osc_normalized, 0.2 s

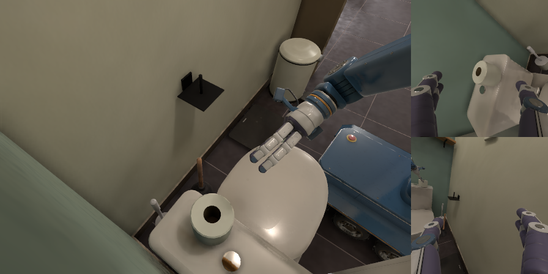R 594 -329 902, 52 85 -5, 82 -48 31, 126, tips 0 -75 146, 12 74 147, -12 74 147. L 395 651 850, 24 87 -44, 29 -50 -82, 126, tips 0 75 145, 12 -74 147, -12 -74 147. Camera 304 903 1287, 39 -41 -82, -74 -67 -2

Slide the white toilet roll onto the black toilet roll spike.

[0.000, 0.000, 0.000, 0.000, 0.000, 0.000, -1.00, 0.000, 0.000, 0.000, 0.000, 0.000, 0.000, 0.000, 0.000, 0.000, 0.004, 0.091, -0.011, -0.121, -0.231, 0.205, -1.00, 0.000, 0.000, 0.000, 0.000, 0.000, 0.000, 0.000, 0.000, 0.000]
